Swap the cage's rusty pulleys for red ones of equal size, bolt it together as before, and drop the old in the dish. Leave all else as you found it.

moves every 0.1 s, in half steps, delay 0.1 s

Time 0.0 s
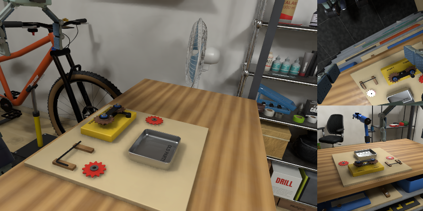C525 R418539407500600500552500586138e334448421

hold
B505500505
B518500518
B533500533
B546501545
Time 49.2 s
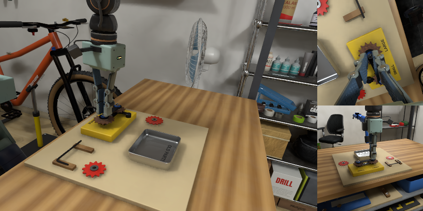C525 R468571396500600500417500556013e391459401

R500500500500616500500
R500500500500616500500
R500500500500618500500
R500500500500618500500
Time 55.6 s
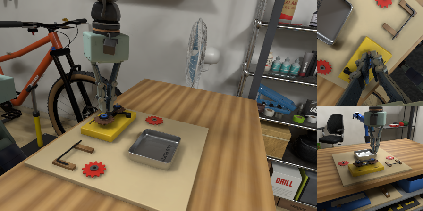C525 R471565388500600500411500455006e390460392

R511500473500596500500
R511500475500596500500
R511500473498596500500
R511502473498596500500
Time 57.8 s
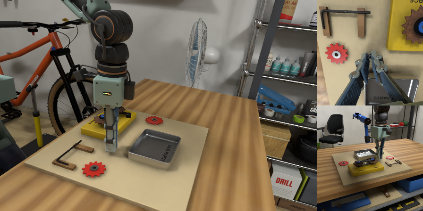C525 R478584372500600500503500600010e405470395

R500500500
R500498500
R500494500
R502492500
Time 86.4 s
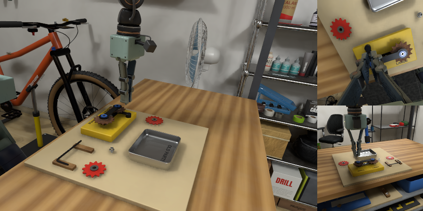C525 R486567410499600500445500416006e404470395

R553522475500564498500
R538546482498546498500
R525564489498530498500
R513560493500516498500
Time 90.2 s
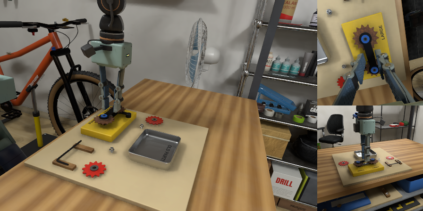C525 R471573405500600500405500532026e394461402

hold
hold
R500500500500500500481
hold
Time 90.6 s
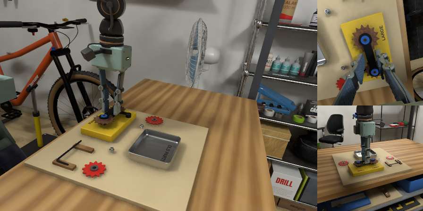C525 R471574405500600500405500532026e394461402

hold
hold
hold
hold
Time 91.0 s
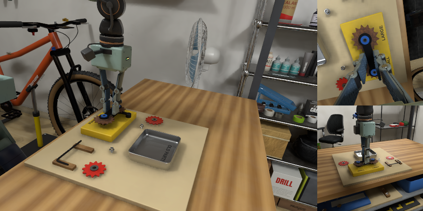C525 R471574406500600500405500532017e395461402

hold
R500496500
R500494500
R500490500
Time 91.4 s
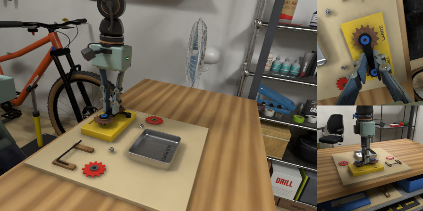C525 R471573405500600500405500532017e394461402

R500488500
R496484498
R493482493
R484486482
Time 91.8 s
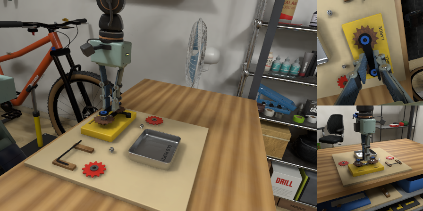C525 R471571405500600500405500532017e393460402

R473494471
R464498462
R456500457
R454500455
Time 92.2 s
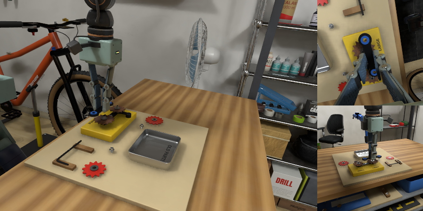C525 R464569398500600500405500532017e388457401

R455500453500500502500
R455500453
R453502453
R454508455
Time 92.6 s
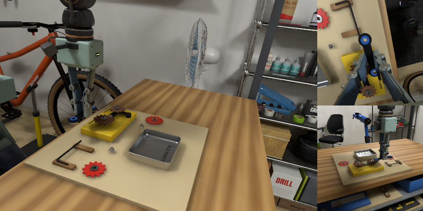C525 R454570388500600500405500532017e381454400

R458516455
R464530462
R469544469
R478550478
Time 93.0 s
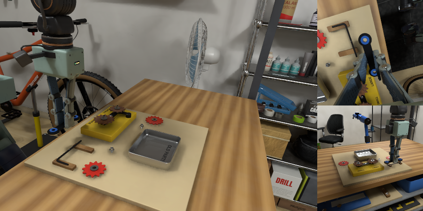C525 R445575379500600500405500532017e377453398

R485548486
R493538493
R498526498
R500516500
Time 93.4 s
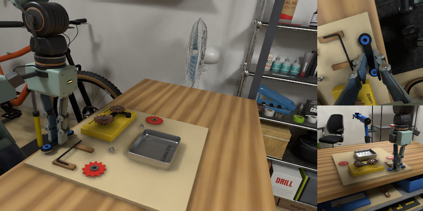C525 R443585376500600500405500532017e381455394

R500508500
hold
R502502500
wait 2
R500502500500500500510
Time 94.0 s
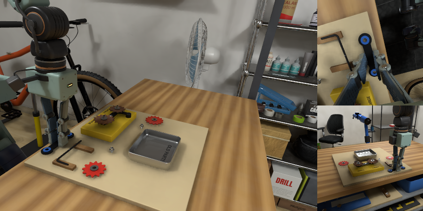C525 R443586376500600500405500532017e381456394

hold
hold
hold
R502490500
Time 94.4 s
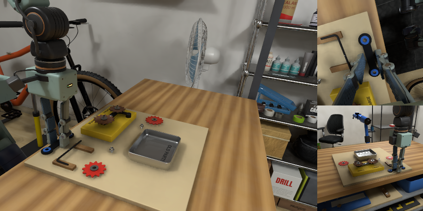C525 R443586376500600500405500532027e381456394

R504472502
R513452509
R528438523
R548442539500502500540
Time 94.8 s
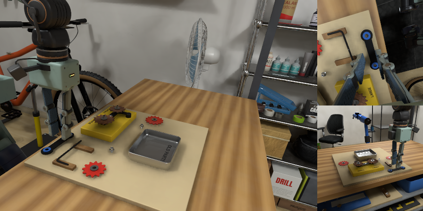C525 R445578378500600500405500532027e379454396

R567458551500502500540
R576478558502502500540
R576492560502502500540
R565498551
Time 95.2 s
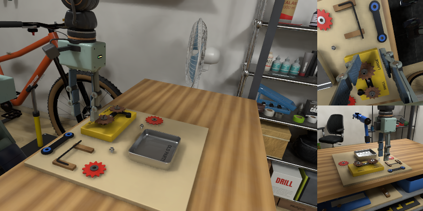C525 R461570391499600500406499534061e386457399

R546500537
R526500521
R509500507
hold
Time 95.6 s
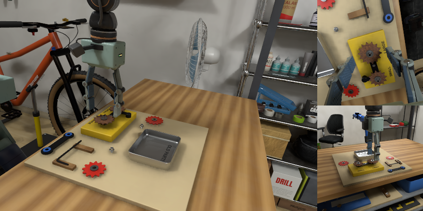C525 R468570396499600500406499534074e391459399

hold
hold
R500514500500500500497
R500528500
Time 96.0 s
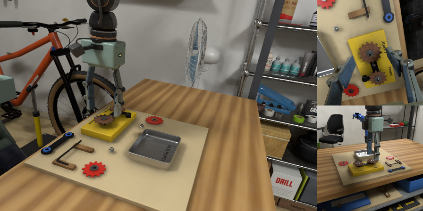C525 R468571396500600500406500534074e391459399

R500532500
R500526500
R500514500
R500504500498500500474
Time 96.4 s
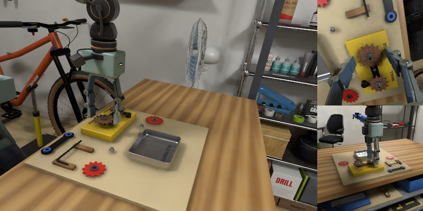C525 R468576396500600501406499534071e393461399

hold
hold
hold
hold
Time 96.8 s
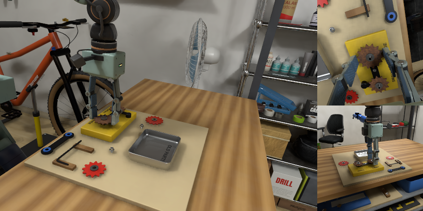C525 R468577396500600500406500534059e393461399

hold
R500498500
R500486500
R502474498
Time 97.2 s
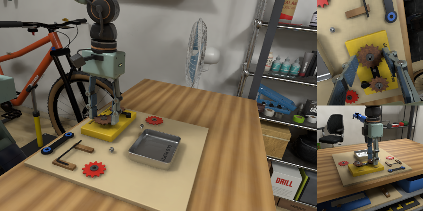C525 R468576396500600500406500534059e393461399

R506470497500504500500
R513474493500510500500
R532484483500520500500
R553496473500532500500
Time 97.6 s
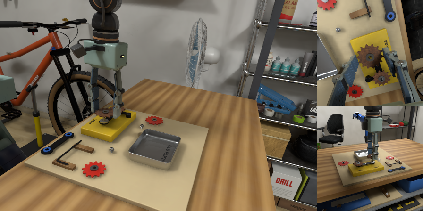C525 R470570395500600500408500539059e392460399

R574502462500546500500
R585504455500554498500
R591510453500556498500
R591520455500556498500
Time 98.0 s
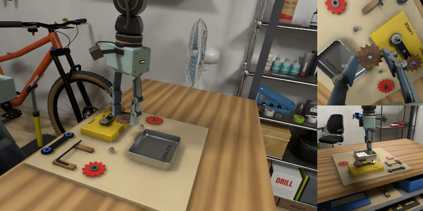C525 R487570386499600500428499569059e403469397

R583526460498552498500
R570526465498542498500
R551518473498530496500
R534512483500520498500
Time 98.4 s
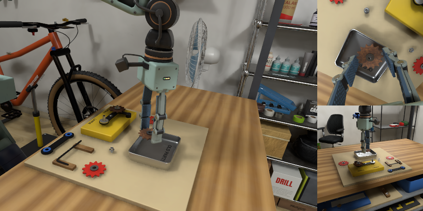C525 R504576378499600500457499590059e419486395

R515504493500510498500
hold
hold
hold
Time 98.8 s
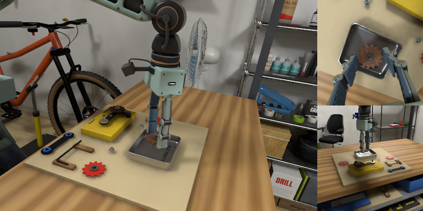C525 R507577377500600500463499593059e422491394

R502518498
R504534496498500500500
R502538498
R500530500
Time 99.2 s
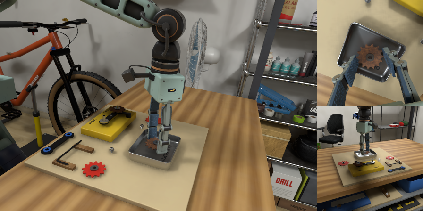C525 R507582376500600500463500593059e423493394

R500516500
R500506500500500500510
R500500500500500500508
hold
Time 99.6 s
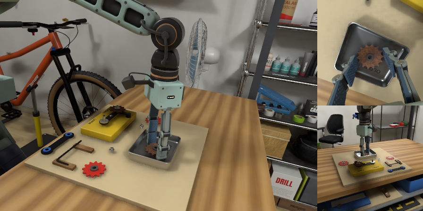C525 R507585376500600500463500593062e423494394

hold
R500496500
R500480500
R500464502
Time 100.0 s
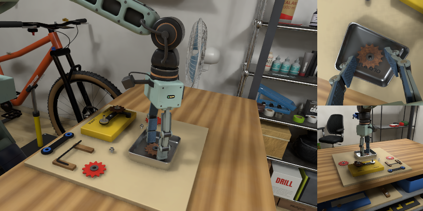C525 R507583376500600500463500593067e423493394

R501464514
R501474530500500500510
R500488558500498500500
R497496584
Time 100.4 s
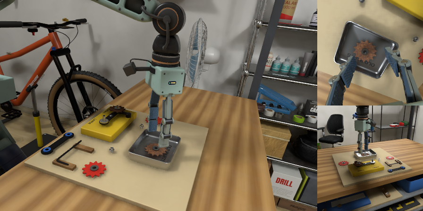C525 R507577381500600500463501593073e422491395

R497500606500498500500
R499500610
R499504608502498500500
R498508600
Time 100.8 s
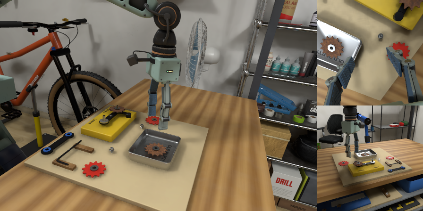C525 R506577404500600499461501592077e421486405

R498508576500498500500e502500542
R499506550
R500504524
hold
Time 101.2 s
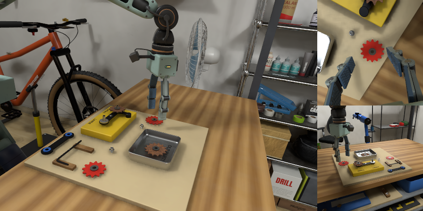C525 R506579419500600499460501592077e421486414

hold
R496514500502500500496
R494528501
R496534502
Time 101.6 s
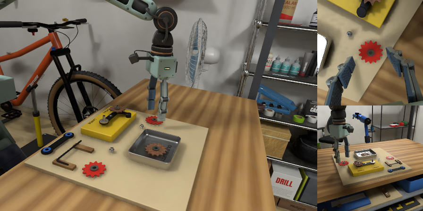C525 R505581419500600500460500592073e421486414

R498528502
R500516500
R500506500
hold
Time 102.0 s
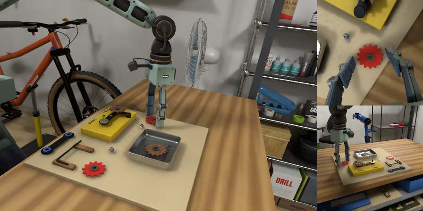C525 R505586419500600500460500592073e422487414

R500500500500500500472
hold
hold
hold
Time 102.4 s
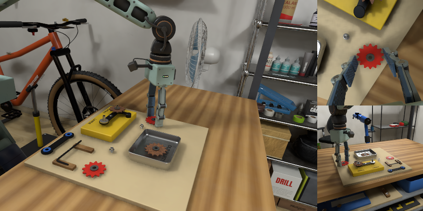C525 R505586419500600500460500592058e422487414

hold
hold
R500498500
R498482500
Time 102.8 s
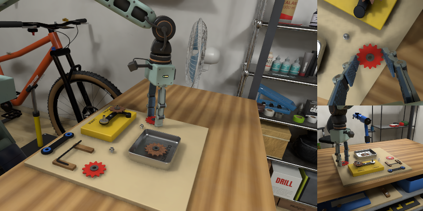C525 R505586419500600500460500592058e422487414

R494462497
R481442488
R464432478
R445442466500498502500
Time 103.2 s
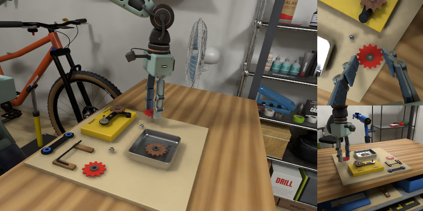C525 R502577417500600500460500592057e419483413

R430464459
R419482449500498502500
R411492446
R409498444
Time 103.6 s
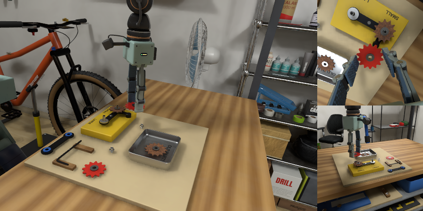C525 R486569407500600500459500591057e406469409

R417498449500498502500
R434498459
R453502471
R475512485
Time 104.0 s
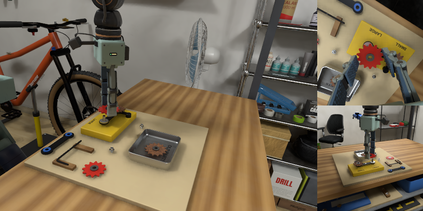C525 R470569397500600500458500591057e392460406

R490518495
R498514498
hold
hold
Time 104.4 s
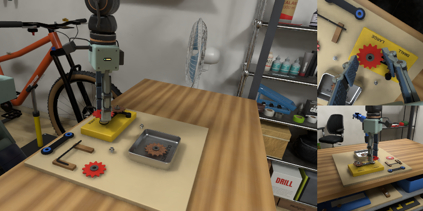C525 R468572396500600500458500591057e391459405

hold
R504500502
R504502502
R502504500
R502504500
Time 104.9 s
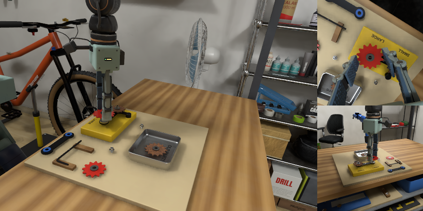C525 R468572396500600500458500591057e392459405

R500506500
R500506500
hold
R500502500
